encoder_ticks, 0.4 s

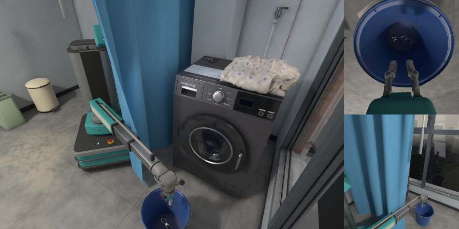R joints -26 182 200 0 -90 -87, 823 384 311, 1 0 -100, 92 40 0, 21. Torso joints 7. Camera 1363 263 1292, -79 20 -57, 24 97 1
1747,182,200,2046,1027,1056,21,7

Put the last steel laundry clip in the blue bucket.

1747,182,200,2046,1027,1056,43,6
